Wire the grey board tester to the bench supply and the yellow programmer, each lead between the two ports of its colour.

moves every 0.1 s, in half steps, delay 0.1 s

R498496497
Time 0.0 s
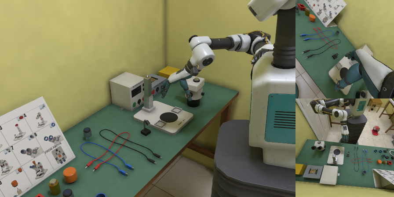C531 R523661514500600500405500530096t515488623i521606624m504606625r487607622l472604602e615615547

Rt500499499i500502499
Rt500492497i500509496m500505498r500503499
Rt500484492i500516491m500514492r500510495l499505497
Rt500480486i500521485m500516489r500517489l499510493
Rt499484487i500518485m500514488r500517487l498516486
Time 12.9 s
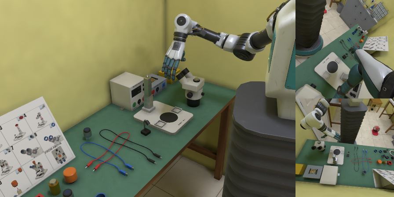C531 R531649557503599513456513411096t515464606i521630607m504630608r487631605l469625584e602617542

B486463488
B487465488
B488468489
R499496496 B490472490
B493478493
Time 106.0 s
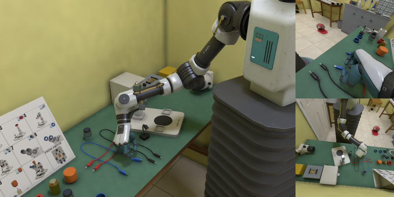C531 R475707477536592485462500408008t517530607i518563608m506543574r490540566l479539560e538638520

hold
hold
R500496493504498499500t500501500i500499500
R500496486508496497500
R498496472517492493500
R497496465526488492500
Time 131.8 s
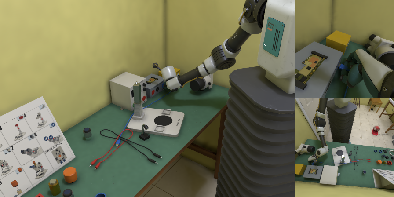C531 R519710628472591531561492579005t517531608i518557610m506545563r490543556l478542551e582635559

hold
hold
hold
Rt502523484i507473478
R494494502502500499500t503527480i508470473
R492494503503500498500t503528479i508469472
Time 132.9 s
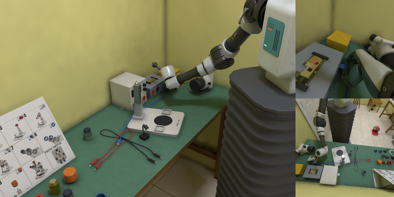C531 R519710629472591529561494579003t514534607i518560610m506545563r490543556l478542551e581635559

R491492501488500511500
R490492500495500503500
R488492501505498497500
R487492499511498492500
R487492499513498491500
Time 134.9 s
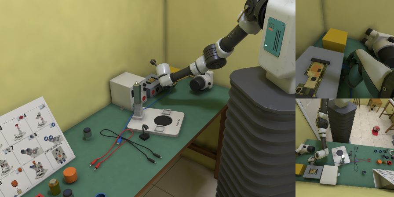C531 R517710630474591530575500566002t511535606i518560610m506545563r490543556l478542551e570633556

R483488507
R484488509503498500500
hold
hold
hold
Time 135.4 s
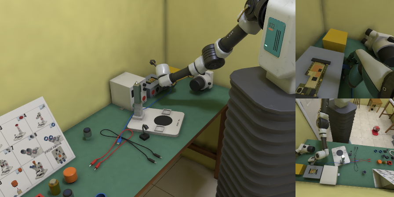C531 R517710630474591531575499566002t510536605i518560610m506545563r490543556l478542551e569633555

R484488509501500502500
R482488510498502504500
R481486511495502506500
R481486511495502506500
R481486511500502503500
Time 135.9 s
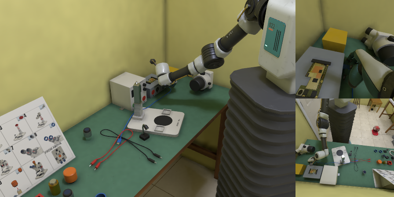C531 R516710630473592529577502564002t509536605i518560610m506545563r490543556l478542551e568632555

R480486509508504497500
R481486508513502494500
R481486508514500492500
hold
R482486510501498502500t512522484
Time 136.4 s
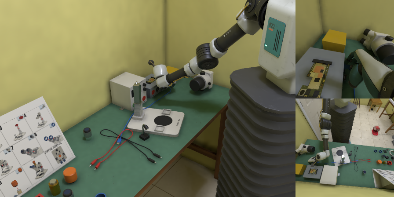C531 R516710630478591535578495562001t508537604i518561610m506545563r490543556l478542551e561631552

R485484510496498505500
R487484509495498506500
hold
R486486508500498503500
hold
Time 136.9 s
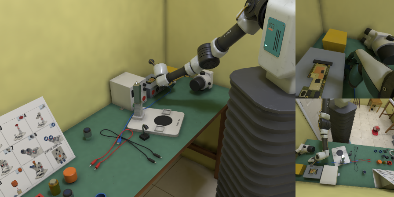C531 R516710630475591532578499562001t508537604i518561610m506545563r490543556l478542551e563631553

hold
R497492502501494502500
R497490502501488502500
R501490502501484502500
R502490499503484500500
R503490498502488499500
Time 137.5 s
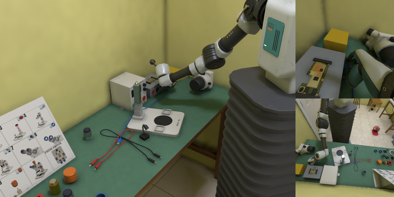C531 R516711630471591530573500569002t511536605i518561610m506545563r490543556l478542551e572633557

R503490498500492500500
R503490498500496500500
hold
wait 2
R502494496
hold
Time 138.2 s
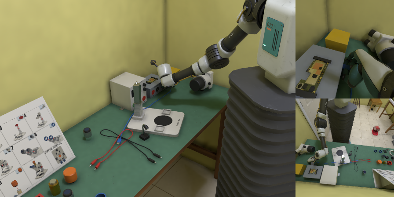C531 R516711630471591529570500571002t512536606i518561610m506545563r490543556l478542551e575634558

hold
hold
Rt504516491i504477486
Rt501503499i501495499
Rt500498500i500502500
Rt500497499i499504499
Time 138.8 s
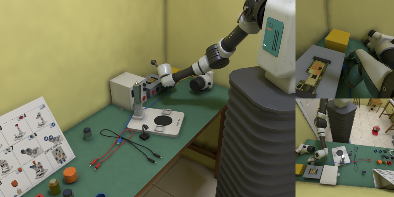C531 R517710630471591529570499571004t512534606i519561611m506545563r490543556l478542551e575633558

Rt501494499i499507498m500499502r500499501l500499501
Rt503494500i499505498m500499505r500498504l500498504
Rt504497501i500502499m500498507l500499503
Ri500499499m500499507l501499505
R503492498t502501500i500498499m500500506r500498504l501499504
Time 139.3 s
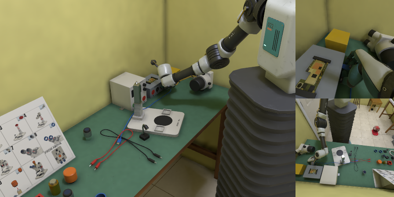C531 R516710630471591529570500571012t515528606i518567608m506543569r490541560l478540555e575634558

R505482497l501499504
R510466493t501501500i500499500r500499503l500500502
R517450483r500500502
R523442477l500500501
R519452479r500501501
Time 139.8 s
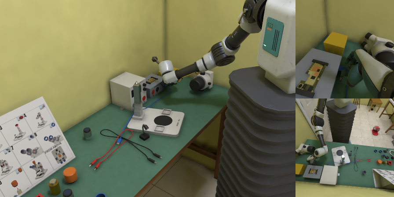C531 R519703628471591530570499571011t517529606i518565608m506543574r490539565l479539559e582632563

R512468486r500501501
hold
hold
hold
R500496497
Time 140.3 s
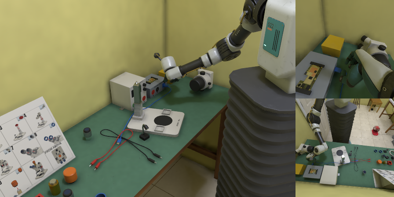C531 R521699626471591529570500571010t517529606i518565608m506543574r490540566l479539560e590629568

Rt500501500i500498500
R494488495502496499500t500502499i500497499l500500499
R481480491502492499500t500501500i500498500l501500500
R461462483505484497500t501503499i501497499l500500499
R441444475505476494500t500500501i500500501l500500501
R425432467507470493500i500501500
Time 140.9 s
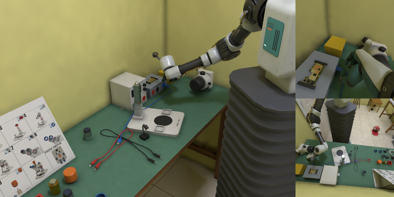C531 R518695624470591529566498575007t517531606i518563608m506543574r490540566l479539559e589628569

R418426460506468491500
R415430452506468491500
R412434445503468490500l500500499
R412444437500468490500
R414456431499466491500
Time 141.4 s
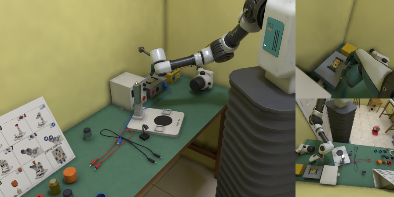C531 R495677612470592524540490591008t517530607i518564608m506543574r490540566l478539560e578630563

R416468422496464491500
R419480415496462491500
R421488412496462491500
R424496406495462489500
R429500403495462489500
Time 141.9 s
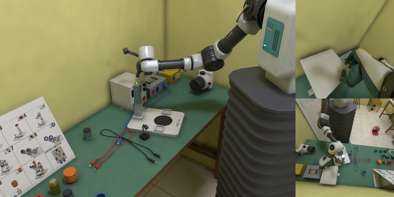C531 R474672591473595512509490599008t517530607i518564608m506543574r490540566l478539559e565635548

R434502400494462487500
R439504399495464486500
R442506397494466487500
R448512395492468489500
R456518396491468491500
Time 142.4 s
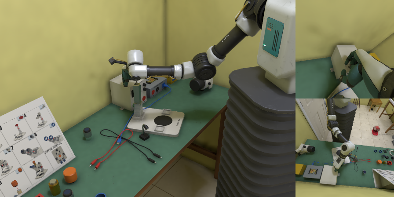C531 R458674565482598499477496597008t517530607i518564608m506543574r490540566l478539559e552635530

R465530395492468496500
R472540395490466500500
R485552398488468504500
R495560403486468508500
R507566412485470510500
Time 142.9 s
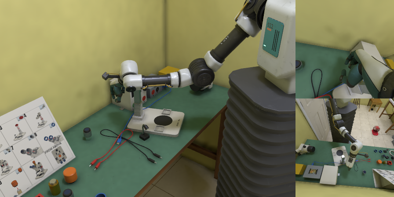C531 R451685539487598487450505587008t517530607i518564608m506543574r490540566l478539559e552637517

R512562423486474512500
R513548439488482511500
R510530459491488509500
R506512481
R504502492
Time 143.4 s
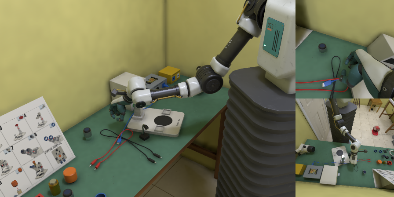C531 R453697523483595475436508576008t517530607i518564608m506543574r490540566l478539559e558641514

hold
hold
hold
B502501502
B509506510
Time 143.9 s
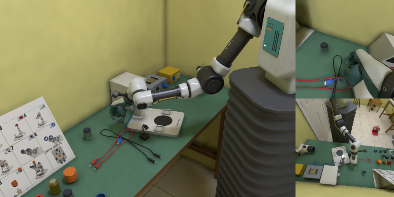C531 R453698522482595475435508576008t517530607i518564608m506543574r490540566l478539559e559641513

B520514520
B529521530
B535525536
R495500493 B536526537
B532523532
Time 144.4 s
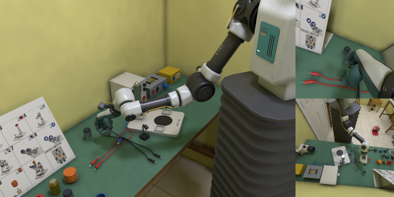C531 R438697494485595473428508569008t517530607i518564608m506543574r490540566l478539559e546641498

B523517524
B511508512
hold
hold
hold
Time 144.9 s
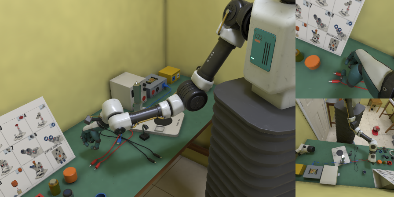C531 R431697476486595472424508565008t517530607i518564608m506543574r490540566l478539559e536642485

hold
hold
hold
hold
hold
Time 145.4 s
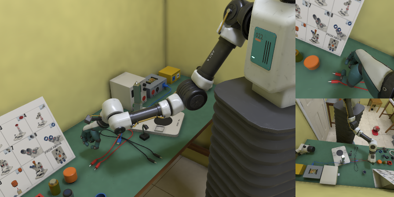C531 R430698476486595472424508565008t517530607i518564608m506543574r490540566l478539559e536641484

hold
hold
R503500500500496500500
R503502500497492500500
R505508507494484499500
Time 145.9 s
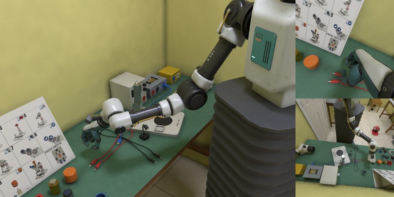C531 R430698477487595472423508564008t517530607i518564608m506543574r490540566l478539559e536641484

R507512510493476500500
R508516511491470501500
R507516510490468500500
R507516510490468500500
R506512508491472501500
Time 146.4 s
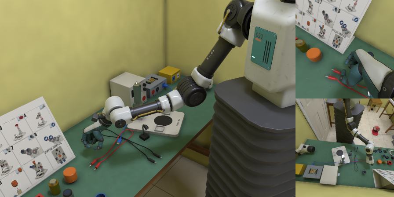C531 R432703479496592462410513541008t517530607i518564608m506543574r490540566l478539559e536641493

R506508505494478502500
R502502503496486501500
R503500500
hold
hold
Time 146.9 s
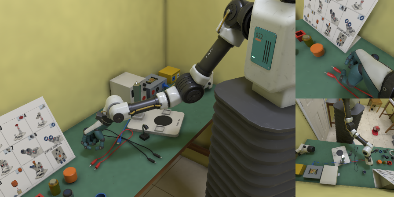C531 R432705480500591458406514531008t517530607i518564608m506543574r490540566l478539559e535640496

hold
R503504493
R502514486
R503530476
R499538471500498500500
R500540473
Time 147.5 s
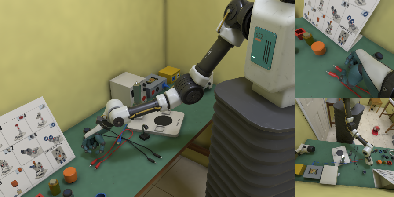C531 R433711476501591458406514530008t517530607i518564608m506543574r490540566l478539559e533639492

R501532480
R504526488
R502516496
R503506500
hold
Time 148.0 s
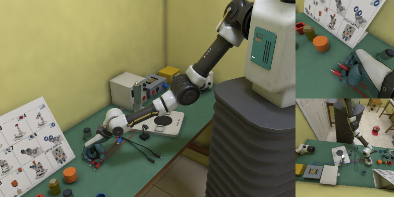C531 R432717473501591458406514530008t517531607i518564608m506543574r490540566l478539559e529637488

hold
hold
Rt500499499
Rt500505500i500496501
R504500499
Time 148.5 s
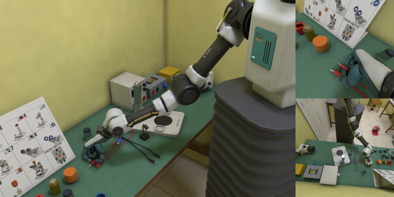C531 R432717474500591458406514530008t517530606i518564607m506543574r490540566l478539559e529637488

Rt500504500i500495500
Ri500495500
Rt500496500i501495500
Rt500498499i500499499
Rt501504497i501497497m500500498r500500498l501500499
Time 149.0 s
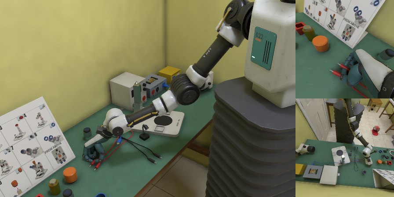C531 R432717474500591458406514530003t518532606i519557608m506543574r490540566l478539559e529637488

Rt501509496i501494496m500500497r500500497l501500497
Rt501508496i501493496m500500497
Rt501509497i502491496m500500497r500500497l501500497
R502494499501500502500i502491496m500500497r500500497
R503484498502500503500t501509496m500500497r500500497l500500498
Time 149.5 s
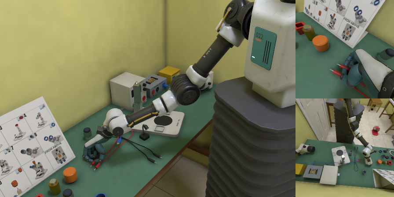C531 R432717474500591458406514530000t518535606i520557607m506544570r490540562l479539556e529637488

R503466498504500509500t500508496i500492496m500500497r500500497l500500498
R503450498504500517500t501504498i500495497m500500497l500501498
R506448498505500518500t501503499i500496498m500500497r500501497l500501498
R506458498506500515500t501504498i501495497m500500497
R503474498504500509500t500503499i500496498m500501498r499501498l500501499
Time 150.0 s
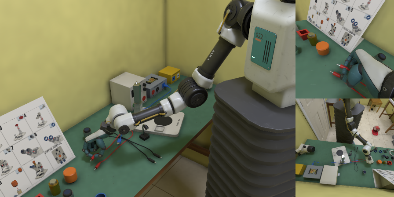C531 R433709474491592462405503530000t518535606i519556608m506544565r491541558l479540552e537642490

R500488497501500504500r499501499l500501499
Ri501496498m500501499r499502499
Rt501505498i501495498l500501499
hold
R504494502t501506498i501494497
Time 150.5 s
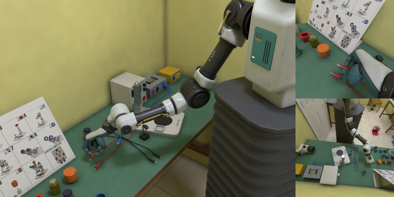C531 R432707473488592463405500530001t518534606i519556608m506545563r490543556l478542551e540643491

R506486508499504498500t501508497i502492496
R511476519498508497500t501508496
R521456537497516492500i501492495
R532438556495524489500
R540422567492530486500t501509495i501491494
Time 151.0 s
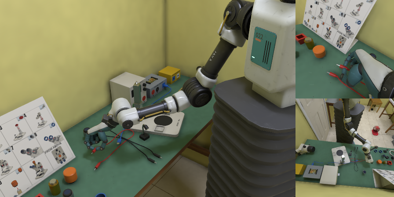C531 R436699481489592462409505540001t518535607i519556608m506545563r490543556l478542551e544645498

R545416571491532484500t501511494i502489493
R548412571493532483500t501513493i502488492
R548412569494532485500t502515492i502486491
R550412568494532485500t502516491i501485490
R552412566497532485500t502518490i502484489
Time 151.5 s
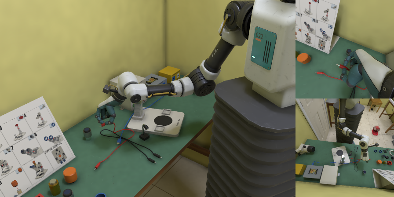C531 R446680497489591460423518561001t517535607i519556608m506545563r490543556l478542551e550643514

R552412566504532488500
R553414565509532491500
R554428560517526500500i504483488
R552444554526522509500
R547458545533516516500
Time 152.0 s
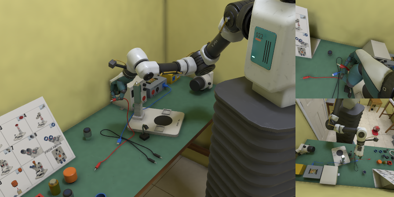C531 R460660515482594473443513581000t518535607i518556608m506545563r490543556l478542551e556630541

R542468539535512519500
R543476536535510519500
R543478536535510519500
R541478537535510519500
R541480537535510519500
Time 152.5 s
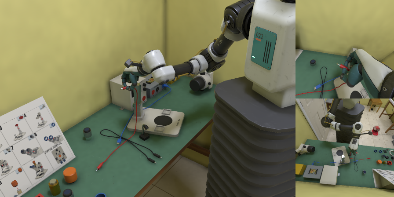C531 R470654527464593504453478585000t518535607i518556608m506545563r490543556l478542551e568631543

R543482536535510519500
R546486538535512519500
R555498547531516520500
R566512556523522518500
R571532563509528513500t502515491i504485489
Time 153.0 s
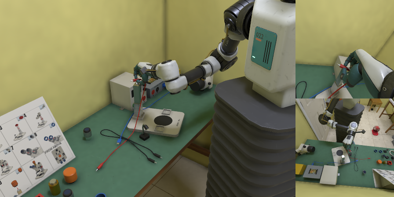C531 R481651538453583531467451581000t518535607i518556608m506545563r490543556l478542551e579630545

R570550565497534510500t501511494i502489492r500501499
R563564568486536505500t501508496i502491494
R554570570482536503500
R542570571478536501500t502509495i497490494
R533570572478536501500t502511494i501488493
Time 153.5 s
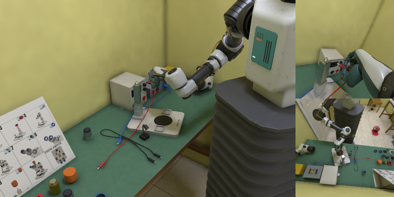C531 R497666556458582538494456589000t517535607i519556608m506545563r490543555l478542551e587621552

R526570575477536502500t502513493i503487492
R521572578477536502500t502515491i503486490
R515568577478534503500t502517490i504485489
R515568577480534502500i504484488
R515568577477534502500
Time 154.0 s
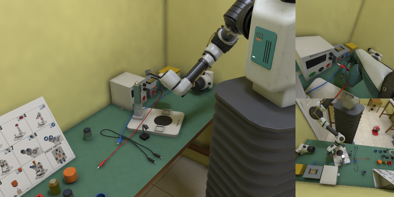C531 R503685576466588532523474594000t518535607i519556608m506545563r490543555l478542551e582613558

R515566577477534502500
R515564577477534502500
R517566576478534503500
R517558566481530504500
R515546553484524502500
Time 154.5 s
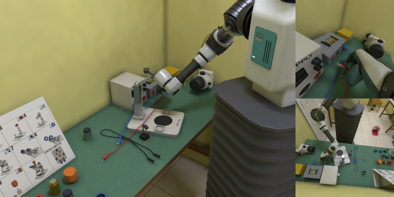C531 R507703596473593523551494586000t518535607i519556608m506545563r490543555l478542551e576615557

R511532536490516500500
R507520520496508501500
R503508508498504501500t501515491i503485489
Rt500511495i502489493
Rt500508496i502492494
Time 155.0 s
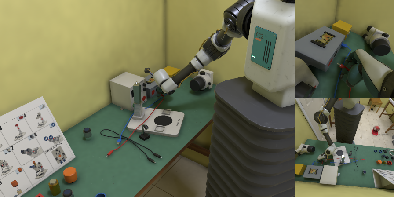C531 R509710603474595519560500580000t518535607i521556608m506545563r490543555l478542551e572620554

hold
Rt502508496
hold
hold
R499496496
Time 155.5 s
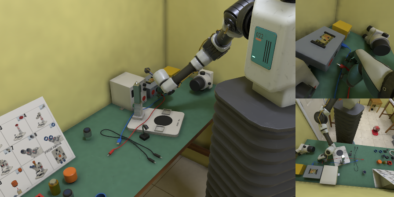C531 R509710603474595519560500580000t518535607i520556608m506545563r490543555l478542551e572620554

hold
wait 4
R497496500497500500500
R496496501493500500500
R491496504486502500500
R487498506480502499500
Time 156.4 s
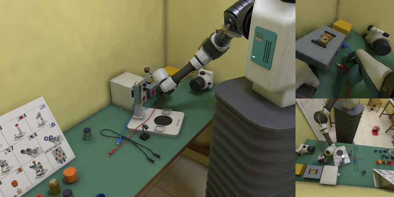C531 R508710603474595514560504580000t518535607i520556608m506545563r490543555l478542551e570619555

R486496508477502499500
R487496506478500501500
R489496505483500500500
R494496502490500500500
R497496500494500499500
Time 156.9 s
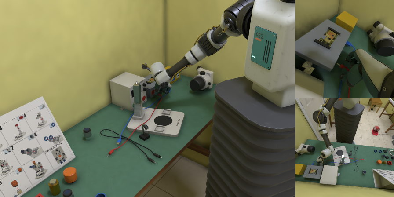C531 R505711605474597499561517578000t518535607i520556608m506545563r490543555l478542551e566616556

hold
hold
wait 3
R499494498
R497496500
R496496501
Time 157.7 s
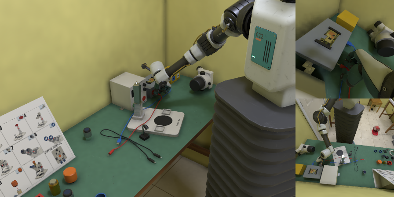C531 R505711605475597498561517578000t518535607i520556608m506545563r490543555l478542551e565616556

R494496502
R494494502
R494494502
R496496501
hold
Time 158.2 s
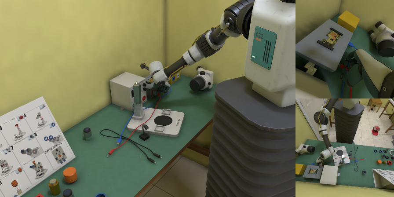C531 R504711606475597498561517578000t518535607i520556608m506545563r490543555l478542551e564617555

hold
Rt503510496i501490494
Rt503511495i501488493
Rt503513493i501487491
Rt503515492i501485490
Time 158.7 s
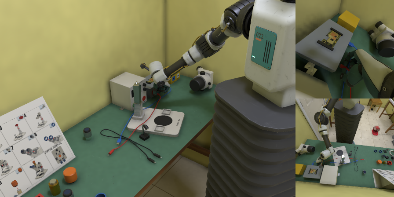C531 R504711606475597498561517578000t518535607i520556608m506545563r490543555l478542551e563617555

Rt503513493i502487491
Rt503515492i503486490
Rt503516491i504485489
Rt503517490i504484488
hold
